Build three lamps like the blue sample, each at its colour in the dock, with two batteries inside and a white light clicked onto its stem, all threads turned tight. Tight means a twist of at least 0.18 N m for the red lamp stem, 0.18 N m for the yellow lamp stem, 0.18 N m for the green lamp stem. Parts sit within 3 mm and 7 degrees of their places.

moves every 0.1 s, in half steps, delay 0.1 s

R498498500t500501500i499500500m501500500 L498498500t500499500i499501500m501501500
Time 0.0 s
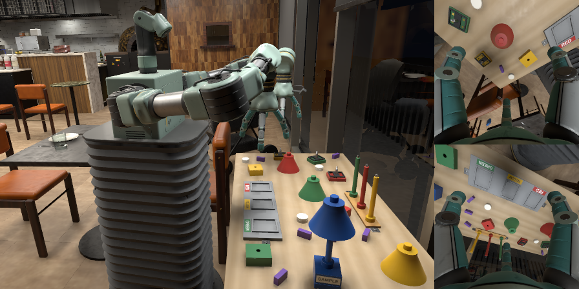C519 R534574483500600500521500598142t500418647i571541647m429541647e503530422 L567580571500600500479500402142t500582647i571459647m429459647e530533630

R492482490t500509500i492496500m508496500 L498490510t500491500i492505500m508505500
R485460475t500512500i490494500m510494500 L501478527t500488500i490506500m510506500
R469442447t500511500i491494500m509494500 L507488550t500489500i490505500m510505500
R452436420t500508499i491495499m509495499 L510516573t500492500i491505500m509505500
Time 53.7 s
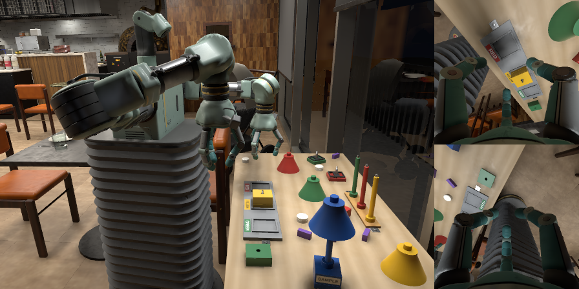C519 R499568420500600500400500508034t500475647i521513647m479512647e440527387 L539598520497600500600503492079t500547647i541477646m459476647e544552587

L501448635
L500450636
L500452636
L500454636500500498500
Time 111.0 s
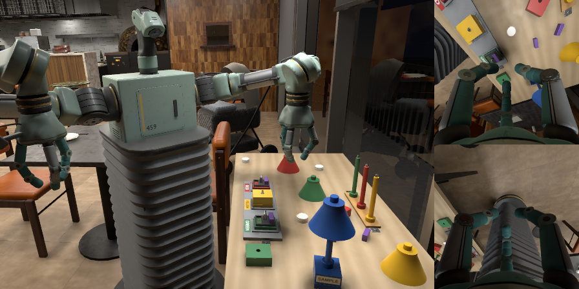C519 R411568399500600500432500574034t500475647i521513647m479512647e345528416 L554580458500600500600500494033t500525646i521488647m479488646e574526526

L552510471500510500500i501499500
L566546462500510500500m499500500
L573580459500510500500
L573596459500510500500
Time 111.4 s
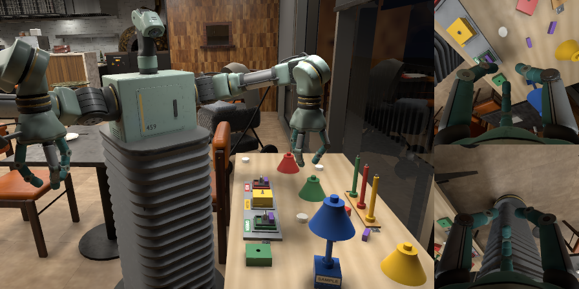C519 R410568400500600500432500574034t500475647i521513647m479512647e345528416 L562584453500600500599500489036t500526647i522487647m478487647e573527524

L568604462498510498500
L564606465498510498500
L555608470498508498500
L548606475498508500500
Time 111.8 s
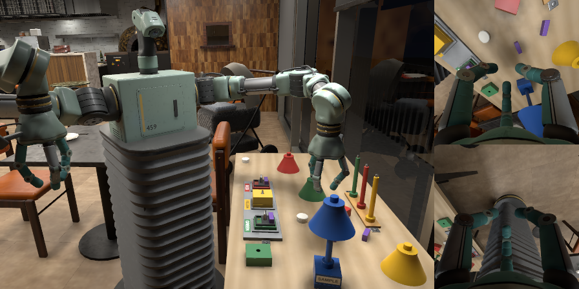C519 R411568400500600500432500574034t500475647i521513647m479512647e345528416 L573601446500600500599500483036t500526647i522487647m478487647e572536518

L536598481
L527584487
L516568493
L509554498
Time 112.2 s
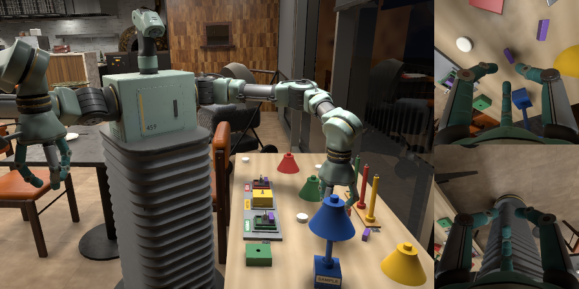C519 R411568400500600500432500574034t500475647i521513647m479512647e344528416 L579617443499600500598501481036t500526647i522487647m478487647e571546513

L504534501500500498500
L500518502
hold
hold
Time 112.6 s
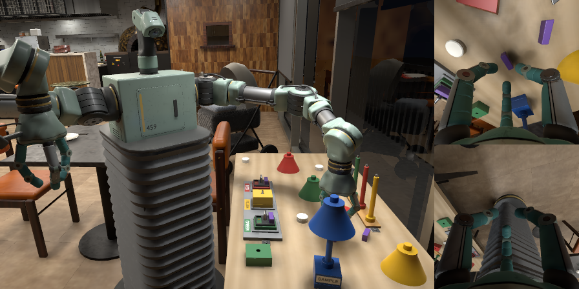C519 R410568400500600500432500574034t500475647i521513647m479512647e344528416 L580623442500600500598500480036t500526647i522487647m478487647e570551511

hold
L501514504498502500500
L501532506498504500500
L501548506
L501552506
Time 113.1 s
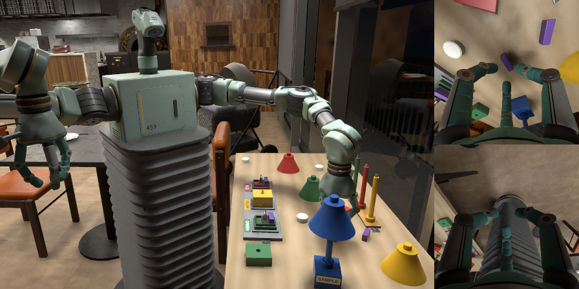C519 R410568400500600500432500574034t500475647i521513647m479512647e344528416 L580626442500600500598500480036t500526647i522487647m478487647e570552511

L500544502
L499532504
L500516502
hold
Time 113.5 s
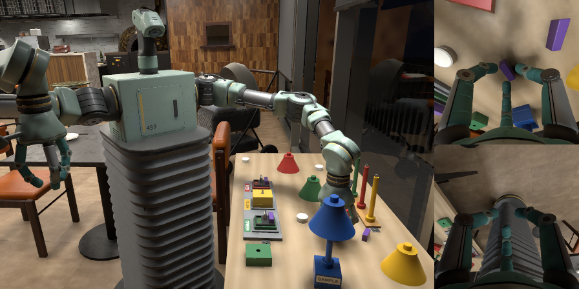C519 R411568400500600500432500574034t500475647i521513647m479512647e344528416 L580633443500600500598500479036t500526647i522487647m478487647e569557511

hold
hold
Lt500497501i498502501m503501501
hold
Lt500497501i498502501
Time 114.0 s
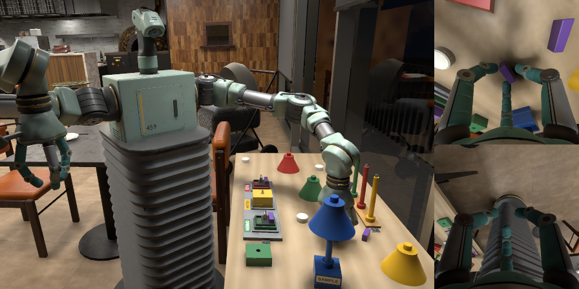C519 R410568400500600500432500574034t500475647i521513647m479512647e344528416 L580635443500600500598500479034t500525647i522487647m478488647e569557511

Lt500497501i497502501m502502501
Lt500497501i497502500m503502500
Lt500496501i496502500m503502500
Lt500495500i495503499m504502499
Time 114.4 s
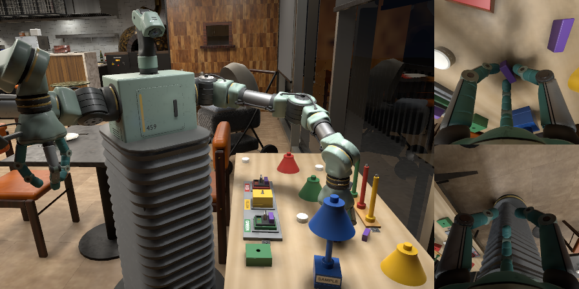C519 R410568400500600500432500574034t500475647i521513647m479512647e344528416 L580635443500600500598500479027t500521648i519489648m481489648e569557511

Lt500494499i495503499m504502499
Lt500493498m504502499
Lt500491497i495503498m504503499
Lt500491496m504504498
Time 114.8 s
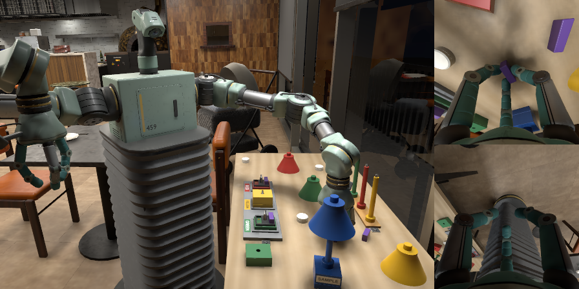C519 R411568400500600500432500574034t500475647i521513647m479512647e344528416 L580635443500600500598500479020t500517648i515491648m485490647e569557511

Lt500490495i495505497m504506498
Lt500490495i496506497m503507497
Li497507497
L497482504500504500500
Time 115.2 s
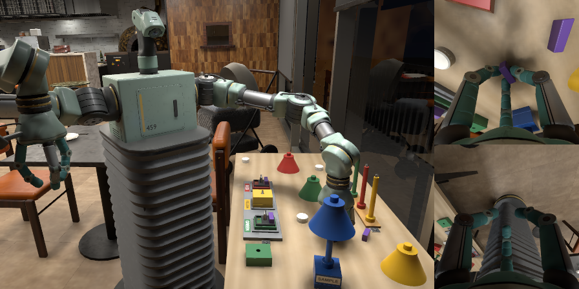C519 R410568400500600500432500574034t500475647i521513647m479512647e344528416 L580635443500600500598500479017t500515647i514490647m486490647e569557511

L493456505500512500500
L485436505500534500500
L472432509500564500500
L459438512500590500500
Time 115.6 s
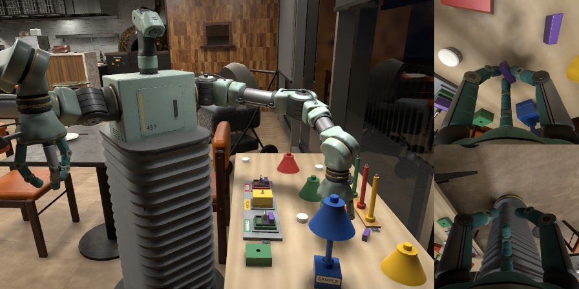C519 R411568400500600500432500574034t500475647i521513647m479512647e344528416 L579628443500600499595500468017t500515647i514490647m486490647e570554512

L448446516500604500500
L442454517500608500500
L435460518500610500500
L431464519500610500500
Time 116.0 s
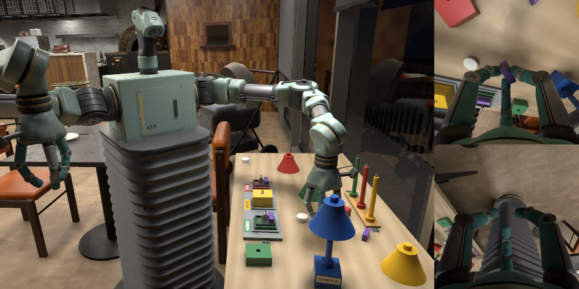C519 R410568400500600500432500574034t500475647i521513647m479512647e344528416 L571620445500600499562499421017t500515647i514490647m486490647e572547515

L429466521500610498500
L427470520500610498500
L427472520500610498500
L425476520502610500500
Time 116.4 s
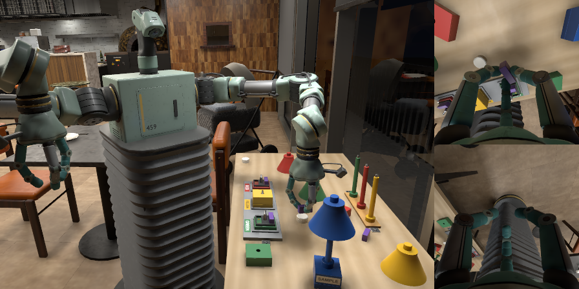C519 R410568400500600500432500574034t500475647i521513647m479512647e345528416 L559614448501600499503499400017t500515647i514490647m486490647e572541516

L424480522502610500500
L424484522502610500500
L426488522500610500500
L429490521500610500500
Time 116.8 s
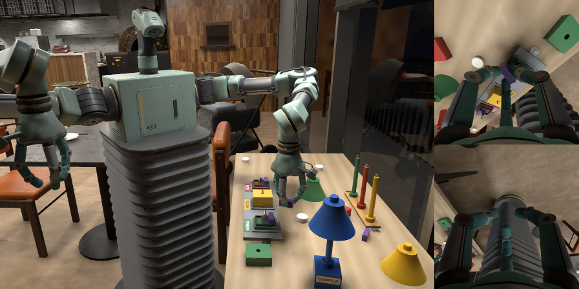C519 R410568400500600500432500574034t500475647i521513647m479512647e345528416 L546612451501600499443500418017t500515647i514490647m486490647e572536516

L431496519502610498500
L435500518502608498500
L440508517502606498500
L446520516500594500500
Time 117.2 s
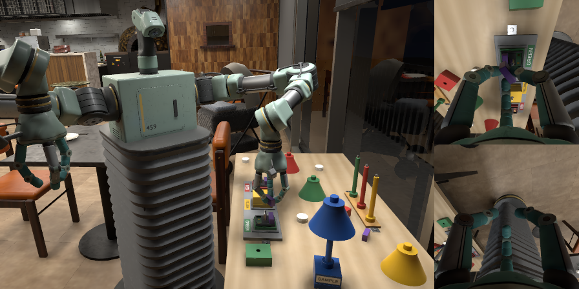C519 R410568400500600500432500574034t500475647i521513647m479512647e345528416 L535611454502600500406501467017t500515647i514490647m486490647e570533513

L453540513500572500500
L465554512500546500500
L480558508500524502500
L491546504
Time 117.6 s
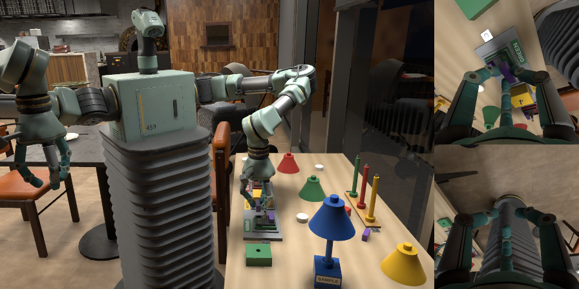C519 R410568400500600500432500574034t500475647i521513647m479512647e345528416 L528618456502600499400502506017t500515647i514490647m486490647e568534509

hold
L499510504500500500500
L499500504
hold
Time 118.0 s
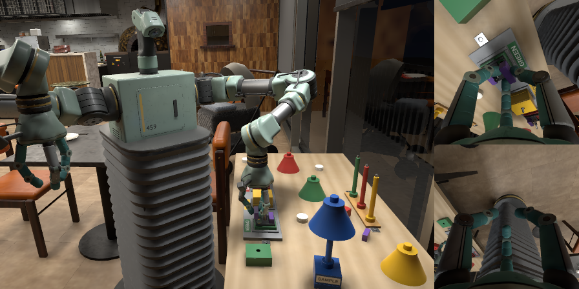C519 R411568400500600500432500574034t500475647i521513647m479512647e345528416 L527623456501600499400501509017t500515647i514490647m486490647e568538507

hold
L508500502493500513500
L514504503487502526500
L522508504483502537500
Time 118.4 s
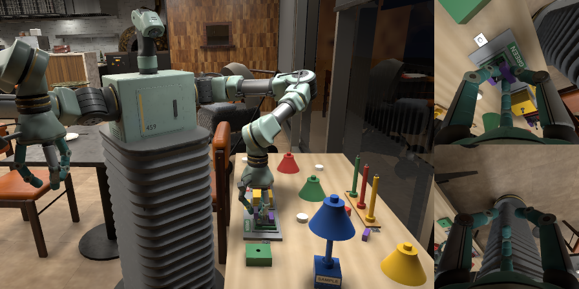C519 R410568399500600500432500574034t500475647i521513647m479512647e345528416 L527623456498600498400498509017t500515647i514490647m486490647e568538508

L522508504483502537500
L516510503486500528500
L508510502
L506508503
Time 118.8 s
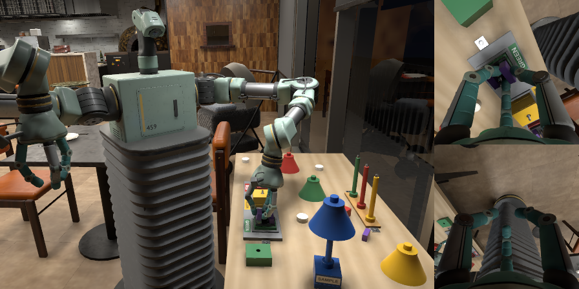C519 R411568400500600500432500574034t500475647i521513647m479512647e345528416 L530625456479597490403480510017t500515647i514490647m486490647e574545520

L505502505
L507498507
L506498509500500498500
L503498507500500492500
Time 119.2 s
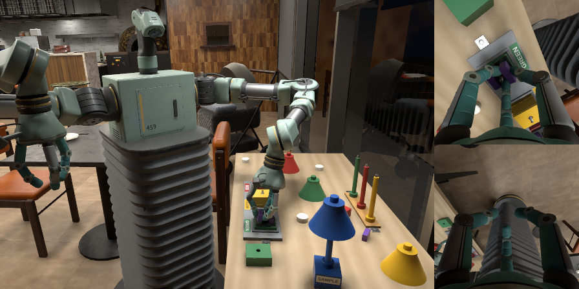C519 R410568399500600500432500574034t500475647i521513647m479512647e345528416 L531626456478597489403479510017t500515647i514490647m486490647e575547523

L499498506499498484500
L495500503498498477500
L493500503499498473500
L492502500505498474500
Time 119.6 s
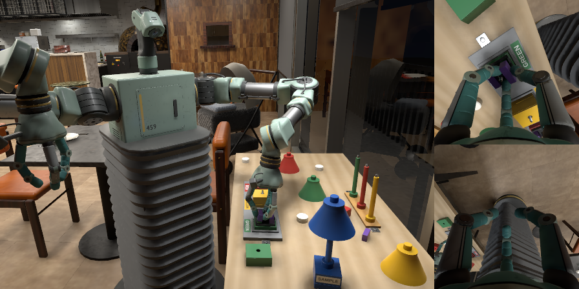C519 R410568400500600500432500574034t500475647i521513647m479512647e345528416 L531626457487598488401488510018t500516648i514490647m485491647e574545521

L492504498510498478500
L494506497515498485500
L495504495518500491500
L497502495
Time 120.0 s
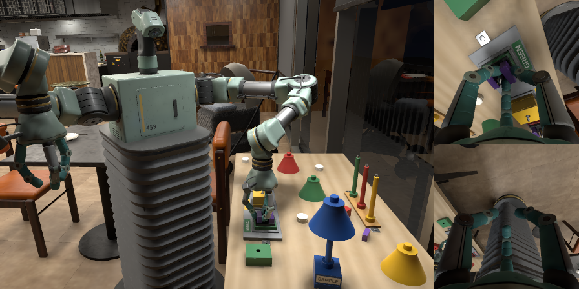C519 R410568400500600500432500574034t500475647i521513647m479512647e345528416 L530627456498600494400499508018t500516648i514490647m485491647e571542513

hold
hold
hold
hold
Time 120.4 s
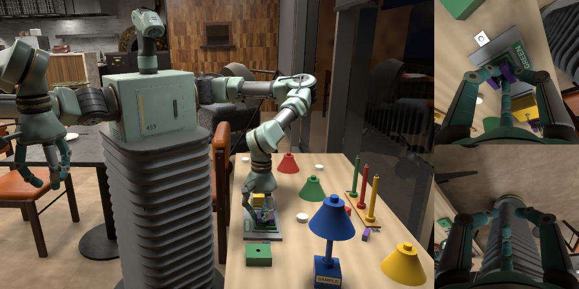C519 R410568400500600500432500574034t500475647i521513647m479512647e345528416 L530627456499600498400499509017t500516648i514490647m486491647e569542509

hold
Lt500503499i503499499m497499499
hold
Lt500503499
Lt500503499i503499499m498498499
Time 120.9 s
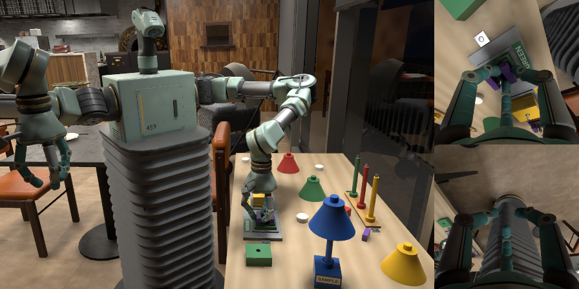C519 R410568400500600500432500574034t500475647i521513647m479512647e345528416 L529627456499600498400499509022t500519647i515489646m484490646e569542509

Lt500504499i504498500m497498500
Lt500505500i504497501m496497501
Lt500506501i505497501m495497501
Lt500503501m496498501
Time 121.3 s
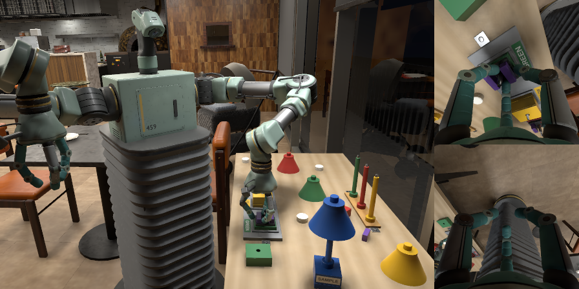C519 R410568400500600500432500574034t500475647i521513647m479512647e345528416 L529627456499600498400499509031t500523646i519487646m480488646e569542509

Li503500501
Lt500499500m499500500
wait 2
L499466504t500509499i506496499m493497500
L500436500t500517499i514492499m486493500
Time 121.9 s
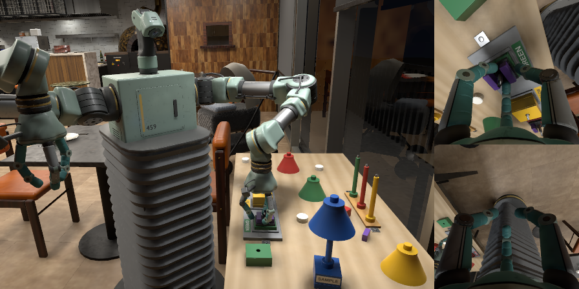C519 R410568400500600500432500574034t500475647i521513647m479512647e345528416 L529627456499600498400499509036t500525647i523487647m478486646e569542509

L496406477500498500500t500524500i520489500m480489500
L491400449t500517500
L484418411502496498500
L477448386
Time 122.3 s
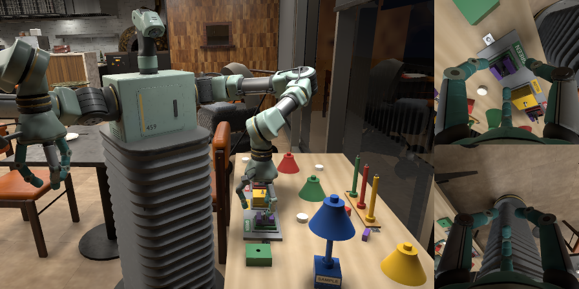C519 R410568400500600500432500574034t500475647i521513647m479512647e345528416 L529615452499600498400500508077t500547647i540477647m461477647e568534508

L476486371502496498500
L476516371
L482542395
L486558424498498500500
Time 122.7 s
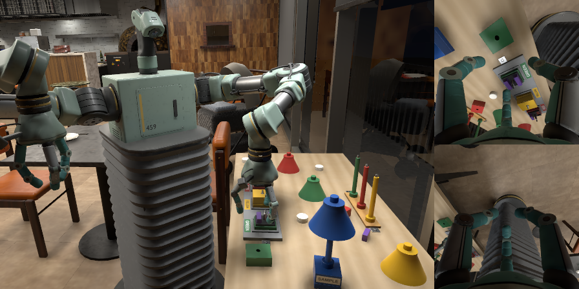C519 R410568399500600500432500574034t500475647i521513647m479512647e345528416 L525610432500600500400500506084t500550646i543475647m457475646e557532492

L494562458
L498558481
L499538494
L500520500
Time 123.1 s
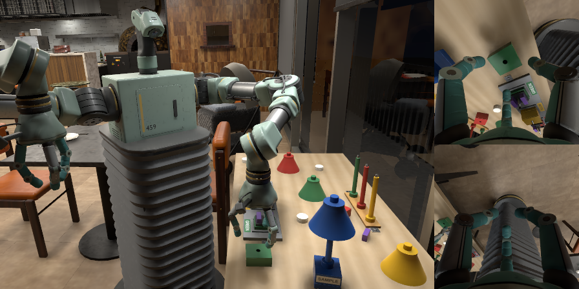C519 R410568400500600500432500574034t500475647i521513647m479512647e345528416 L523620422500600500400500505084t500550646i543475647m457475646e551540484

hold
L500500502500500500500
hold
hold
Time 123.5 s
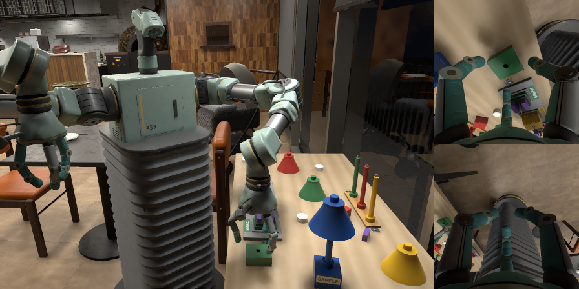C519 R410568400500600500432500574034t500475647i521513647m479512647e345528416 L523623422500600500400500505084t500550646i543475647m457475646e550542483

hold
L501514506
L500532508
L500550508
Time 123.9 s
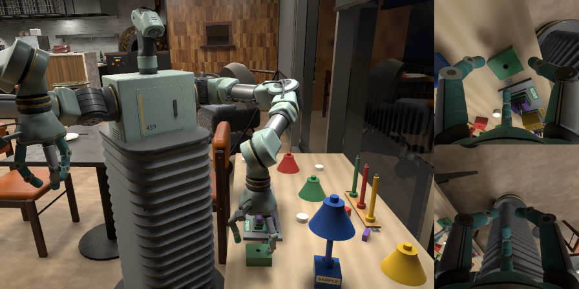C519 R410568400500600500432500574034t500475647i521513647m479512647e345528416 L523624422500600500400500505084t500550646i543475647m457475646e550542483

L501554504
L501544504
L501532504
hold
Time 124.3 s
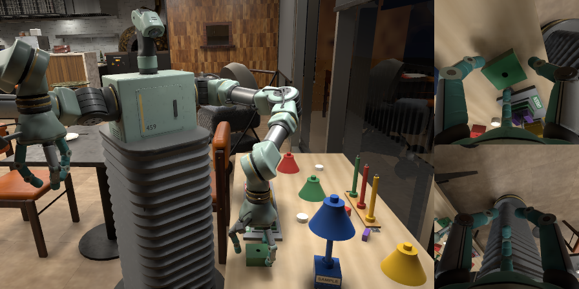C519 R410568399500600500432500574034t500475647i521513647m479512647e345528416 L523633422500600500400500505084t500550646i543475647m457475646e550548483

L500506502
L500500502
hold
hold
hold
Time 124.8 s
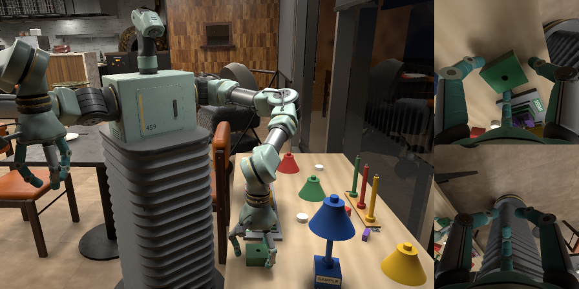C519 R410568400500600500432500574034t500475647i521513647m479512647e345528416 L523634422500600500400500505084t500550646i543475647m457475646e549549483

Lt500484500i488507499m512507500
hold
Li489506500
Li492504500m506503500
Lt500494499i489505499m509504499
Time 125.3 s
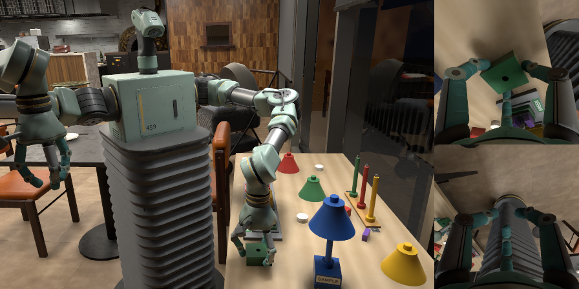C519 R410568400500600500432500574034t500475647i521513647m479512647e345528416 L523634422500600500400500505063t500537647i535480647m465480647e550549483

Lt500492499i485507498m513506499
Lt500490499i483508497m516507498
Lt500488498i481508495m518508496
Lt500487497i480508494m520508494
Lt500486496
hold
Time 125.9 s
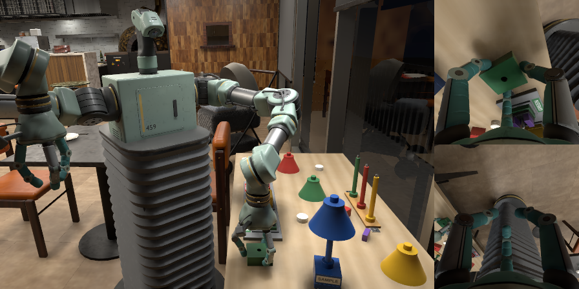C519 R410568400500600500432500574034t500475647i521513647m479512647e345528416 L523634422500600500400500505058t500533647i534481648m466481648e550549483

Lt500501499i495501498m506502498
Lt500502498i492502496m509503496
Lt500503498i491503496m511503496
L501482504i487504496m514503496
L501458504t500499500i484504496m517504496
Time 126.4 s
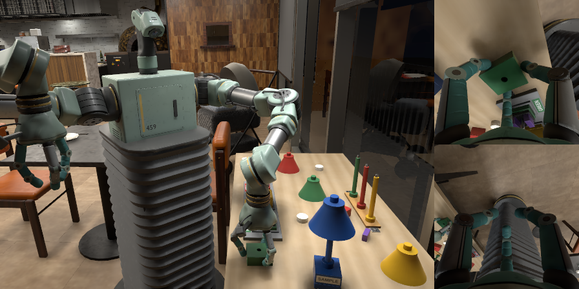C519 R410568400500600500432500574034t500475647i521513647m479512647e345528416 L523635422500600500400500505061t500536645i535482646m466482646e550549483

L503430517t500496502i481503497m520504496
L507410538500502500500
L514404564500504500500
L520408585t500498499i495500500m504501500
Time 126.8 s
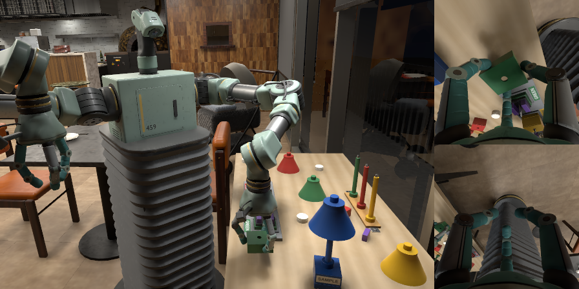C519 R410568399500600500432500574034t500475647i521513647m479512647e345528416 L524624425500600500400500506060t500535648i535482647m466482647e552543485

L523424600502504502500t500497498i491501499m506501500
L525440611502504502500t500496497i488501498m509502499
L525460611t500496497i484503497m513503498
L523482604502504500500t500496498i482505496m517505496
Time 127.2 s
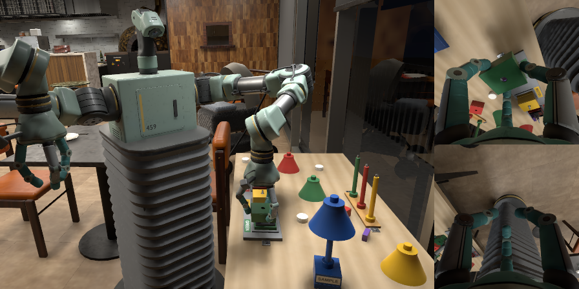C519 R410568400500600500432500574034t500475647i521513647m479512647e345528416 L528612441500600500400500508060t500534646i534480647m465481648e561532498

L518506585t500497500i480507495m520505495
L515526562
L509538536500502500500
L504542519
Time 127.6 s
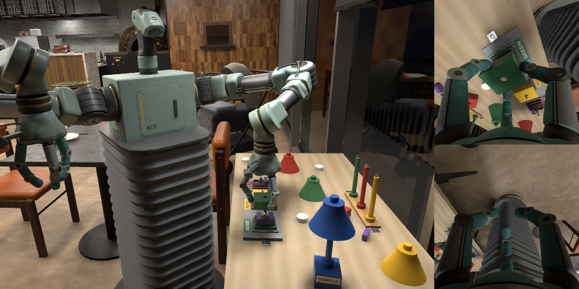C519 R410568400500600500432500574034t500475647i521513647m479512647e345528416 L531613454500600500400500509059t500534646i534481647m465481647e568531510

L500536508
L499530506
L499520504
hold
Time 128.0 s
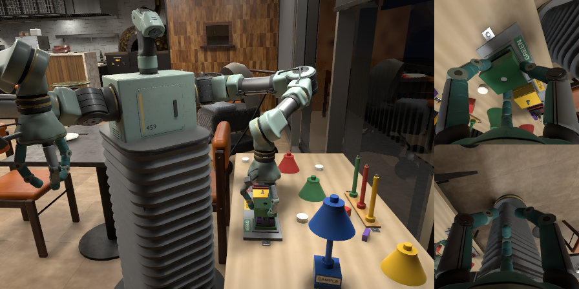C519 R410568399500600500432500574034t500475647i521513647m479512647e345528416 L532619456500600500401500510059t500534646i534481647m465481647e569535510

hold
hold
hold
L504512503497500504500
L507524505493500505500
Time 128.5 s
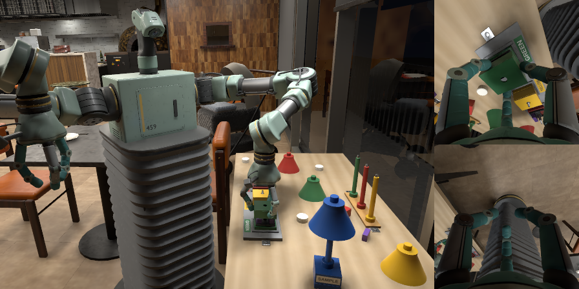C519 R410568400500600500432500574034t500475647i521513647m479512647e345528416 L532620456500600500401500510059t500534646i534481647m465481647e569536510

L507530505
L505524505
L500514502498500502500
L496506499
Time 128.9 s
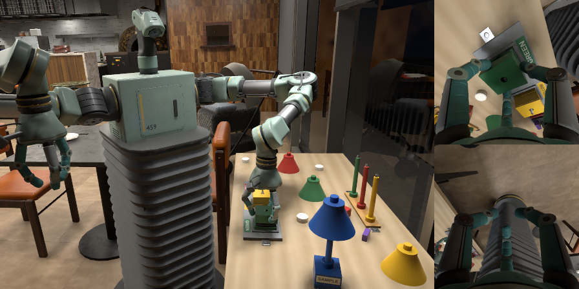C519 R411568400500600500432500574034t500475647i521513647m479512647e345528416 L533625456498600497401498510059t500534646i534481647m465481647e570540512

L494502497500500498500
L493502497503500496500
L496502499505500495500
L500504500505500495500t500500501i497502499m505502499
